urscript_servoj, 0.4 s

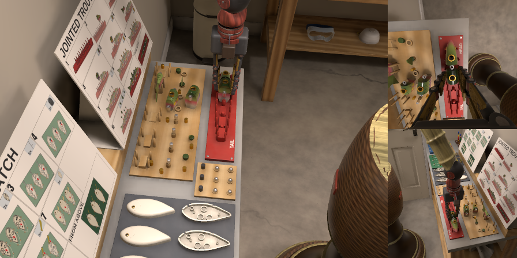R joints 23 24 34 92 0 30 -123, 534 -209 70, -1 0 -100, -98 -19 1, 32. Torso joints 329. Base. Camera 397 633 852, 17 -63 -76, -96 -28 2
servoj([0.3939, 0.4183, 0.5913, 1.6109, -0.0017, 0.5305, -2.1499])
rq_move(192)
set_torso([0.329])
set_base([0.000, 0.000, 0.0000])

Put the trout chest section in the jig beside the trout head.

servoj([0.3936, 0.4243, 0.5940, 1.6080, -0.0013, 0.5232, -2.1495])
rq_move(169)
